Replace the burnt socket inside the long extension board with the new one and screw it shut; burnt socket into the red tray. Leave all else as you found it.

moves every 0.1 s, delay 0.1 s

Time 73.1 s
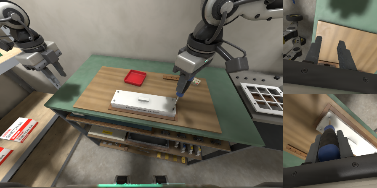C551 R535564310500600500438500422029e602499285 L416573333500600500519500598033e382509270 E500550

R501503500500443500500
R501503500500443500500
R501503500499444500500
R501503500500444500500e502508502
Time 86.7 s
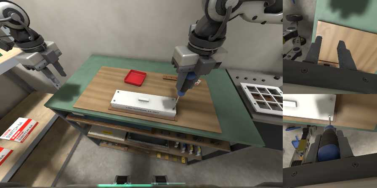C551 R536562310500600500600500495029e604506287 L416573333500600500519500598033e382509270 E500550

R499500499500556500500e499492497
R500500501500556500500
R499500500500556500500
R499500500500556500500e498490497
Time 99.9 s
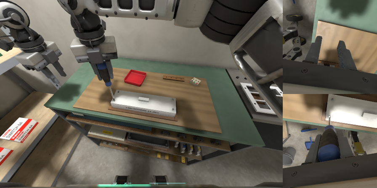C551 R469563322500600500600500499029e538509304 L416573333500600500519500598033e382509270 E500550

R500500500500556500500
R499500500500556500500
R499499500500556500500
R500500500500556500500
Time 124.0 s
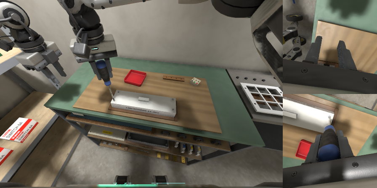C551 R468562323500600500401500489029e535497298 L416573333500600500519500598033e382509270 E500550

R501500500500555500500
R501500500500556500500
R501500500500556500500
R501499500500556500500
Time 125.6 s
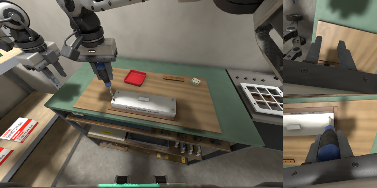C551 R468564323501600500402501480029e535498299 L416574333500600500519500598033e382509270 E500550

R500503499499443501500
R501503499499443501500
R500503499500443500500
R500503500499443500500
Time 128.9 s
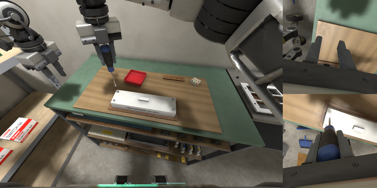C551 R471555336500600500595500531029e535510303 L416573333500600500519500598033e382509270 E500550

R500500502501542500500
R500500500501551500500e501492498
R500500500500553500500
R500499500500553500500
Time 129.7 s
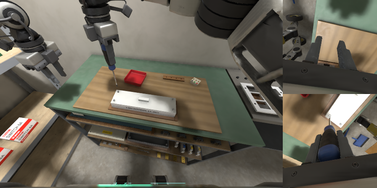C551 R471555337500600500546500411029e534506302 L416573333500600500519500598033e382509270 E500550

R500499500501553500500
R500500499500553501500
R500500500500553500500
R500500500500553500500
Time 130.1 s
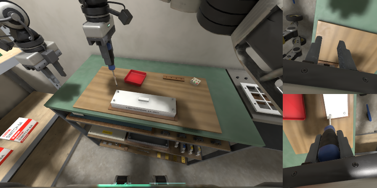C551 R472555337500600500469500405029e534504301 L416573333500600500519500598033e382509270 E500550

R500500500500553500500
R501500500500553500500
R500499500500553500500e498492496
R500500500500553500500
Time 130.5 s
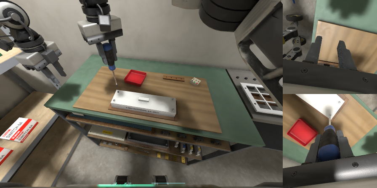C551 R472555337500600500411500455029e534502300 L416573333500600500519500598033e382509270 E500550

R500499500500553500500
R500500500500552500500
R500500500500552500500
R500500500500553500500
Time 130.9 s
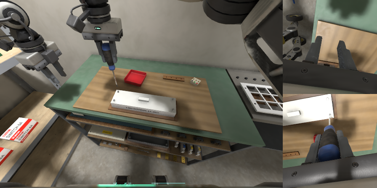C551 R472555337500600500405500531029e533500299 L416573333500600500519500598033e382509270 E500550

R500499499500553500500
R500499500500553499500
R500500500500550499500
R500500500500531500500
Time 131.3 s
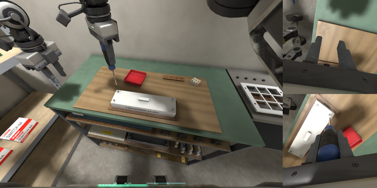C551 R472555337500600500454500589029e532497298 L416573333500600500519500598033e382509270 E500550

R500499500500511500500
R500499500
hold
R500502500
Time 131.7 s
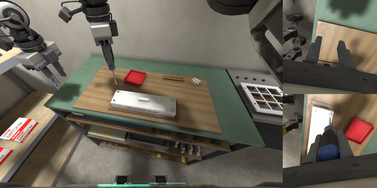C551 R472555337500600500472500596029e532497297 L416573333500600500519500598033e382509270 E500550

R500510500
R500518500
R500519500
R500515500500499501500
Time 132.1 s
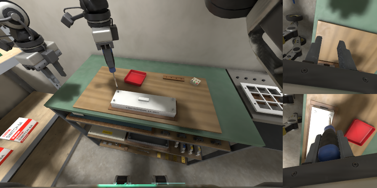C551 R471560336501600500471500596029e532499299 L416573333500600500519500598033e382509270 E500550

R500510500500492501500
R500508500500482500500
R499505500500466500500
R499503500500452500500
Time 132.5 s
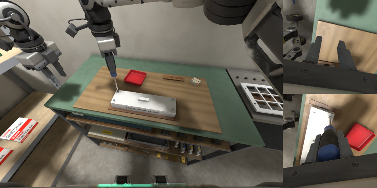C551 R471564337500600500454500589029e533502300 L416573333500600500519500598033e382509270 E500550

R499504500500446500500
R500504500500444500500e502505503
R500504499500444500500
R500503499500444500500
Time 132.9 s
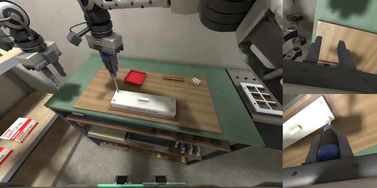C551 R471565337500600500404500529029e534504301 L416573333500600500519500598033e382509270 E500550

R500503499500443500500
R500503499500443500500
R500503499500444500500
R500503500499444500500
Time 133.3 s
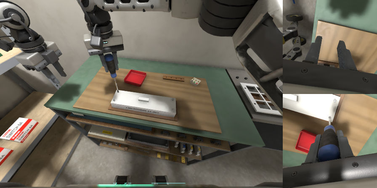C551 R471565336500600501414500448029e535507303 L416573333500600500519500598033e382509270 E500550

R500503500499444499500
R500503499500443499500
R501503499500443500500
R501503500499444500500
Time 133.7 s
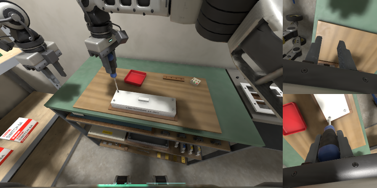C551 R471564336500600501481501402029e536509304 L416573333500600500519500598033e382509270 E500550

R501503500499444500500
R501503500500444499500
R501503500500444499500
R501503501499444499500
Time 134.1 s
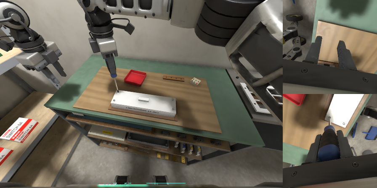C551 R471564336500600501559501419029e537511304 L416573333500600500519500598033e382509270 E500550

R501503501499444499500
R501503501500443499500
R501503500500443500500
R501503501500448500500e500501501
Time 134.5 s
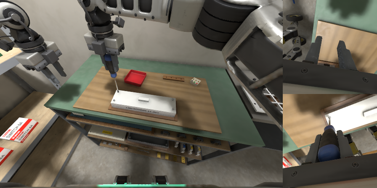C551 R472564336500600500599500490029e537513305 L416573333500600500519500598033e382509270 E500550

R500503501500467499500
hold
R500503500500498499500
hold
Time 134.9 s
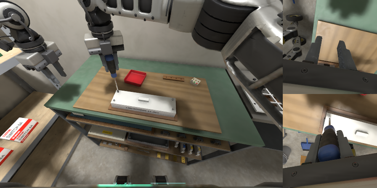C551 R472564337500600500596500529029e536513305 L416573333500600500519500598033e382509270 E500550

R501502500500499500500
R500500500500492500500
R500497500500489500500
R499496500500512499500
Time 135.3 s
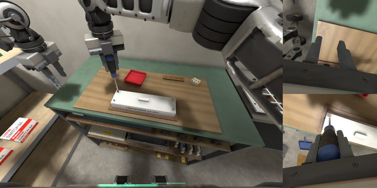C551 R472564336500600500592500538029e537513305 L416574333500600500519500598033e382509270 E500550

R500496499500540500500
R500498499500553500500
R500499500500556500500
R499500500500556500500
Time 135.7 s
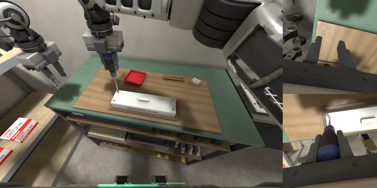C551 R471563336500600500595500470029e536512304 L416573333500600500519500598033e382509270 E500550

R499500500500556500500
R500500499500556500500
R500500500500556500500
R499499500500555500500
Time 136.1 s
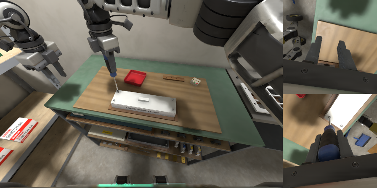C551 R471563336500600500542500409029e536510304 L416573333500600500519500598033e382509270 E500550

R499499500501555500500
R500500500501556500500e498492498
R500500500500556500500
R499500500500556500500
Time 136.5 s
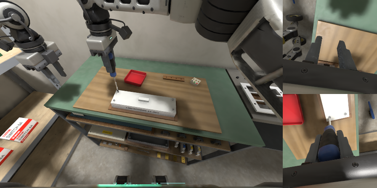C551 R471563336500600500462500408029e535507303 L416573333500600500519500598033e382509270 E500550

R500500500500556500500
R500500501500556500500
R500499501500556500500
R500499501500556500500
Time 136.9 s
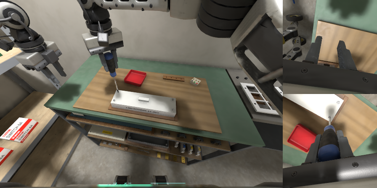C551 R471563336500600500406500466029e534506302 L416573333500600500519500598033e382509270 E500550

R500500500500556500500
R500500500500555500500
R500500500501555500500e497490495
R501500500500556500500
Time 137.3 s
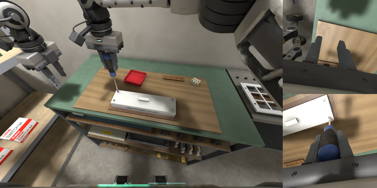C551 R471563337500600500411500546029e533503300 L416573333500600500519500598033e382509270 E500550

R501499500500556500500
R501499500500556500500
R500500500500553500500
R500503500500541500500
